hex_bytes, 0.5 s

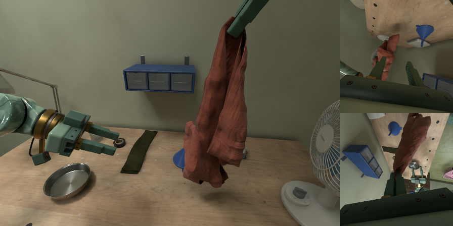R 115 -16 299, -39 82 42, -9 42 -90, 3. L -147 241 304, 87 47 15, -18 1 98, 50. Base. Head 8 27. Camera 1393, 0 46 89, 100 0 0

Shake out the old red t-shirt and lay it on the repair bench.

8068127DC7FF804889F429357B588582F7BC9238BD800800800800800
